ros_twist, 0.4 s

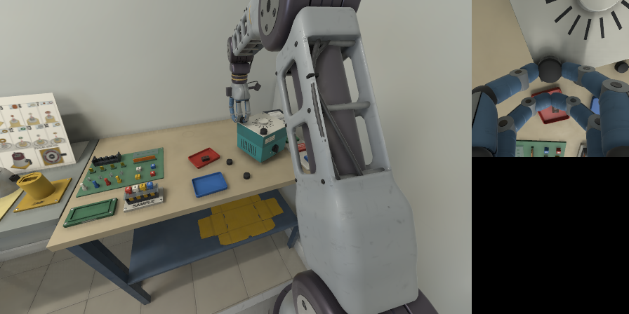R 956 -73 169, 0 0 -100, -100 -8 0, 21, tips 19 -19 146, 18 18 146, -18 6 142, -18 -5 142. Base. Head -19 39. Camera 321 162 503, 74 -26 -63, -33 -94 0

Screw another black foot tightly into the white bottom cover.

twist: {linear: {x: -0.002, y: 0.000, z: -0.002}, angular: {x: 0.00, y: 0.00, z: 0.09}}
gripper: {position: 0.008}
thumb: {thumb_x: -0.001, thumb_y: -0.047, thumb_z: 0.018}
index: {index_x: 0.003, index_y: 0.066, index_z: 0.028}
middle: {middle_x: 0.000, middle_y: 0.031, middle_z: 0.016}
ring: {ring_x: 0.000, ring_y: -0.031, ring_z: 0.016}
cmd_vel: {linear: {x: 0.000, y: 0.000}, angular: {z: 0.000}}
head: {pan: 0.00, tilt: 0.00}
